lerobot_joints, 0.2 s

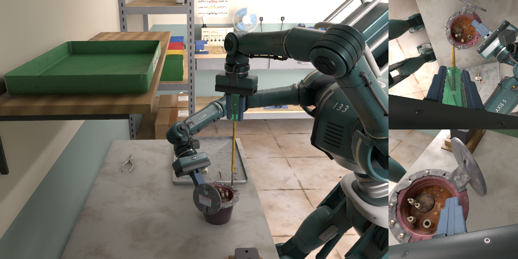R joints 81 15 -91 61 -50 74 -92, 495 39 100, -37 62 -69, 80 59 10, 0. L joints 142 8 -118 86 -36 82 122, 401 -3 334, 0 -1 -100, 87 -49 0, 23. Torso joints 352. Base. Camera 568 956 703, -5 -92 -39, -100 5 -1
{"right_j1.pos": 81.3, "right_j2.pos": 15.1, "right_j3.pos": -90.7, "right_j4.pos": 60.6, "right_j5.pos": -49.6, "right_j6.pos": 74.3, "right_j7.pos": -92.1, "right_grip.pos": 0, "left_j1.pos": 142.4, "left_j2.pos": 7.9, "left_j3.pos": -117.9, "left_j4.pos": 86.1, "left_j5.pos": -36.3, "left_j6.pos": 81.9, "left_j7.pos": 121.5, "left_grip.pos": 21, "t1.pos": 351.5, "forward.pos": 0.0, "left.pos": 0.0, "turn_left.pos": 0.0}

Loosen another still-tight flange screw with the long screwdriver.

{"right_j1.pos": 81.1, "right_j2.pos": 14.8, "right_j3.pos": -91.0, "right_j4.pos": 60.2, "right_j5.pos": -50.0, "right_j6.pos": 74.4, "right_j7.pos": -91.9, "right_grip.pos": 0, "left_j1.pos": 139.6, "left_j2.pos": 9.2, "left_j3.pos": -114.2, "left_j4.pos": 85.9, "left_j5.pos": -39.8, "left_j6.pos": 83.9, "left_j7.pos": 107.2, "left_grip.pos": 0, "t1.pos": 350.7, "forward.pos": 0.0, "left.pos": 0.0, "turn_left.pos": 0.0}
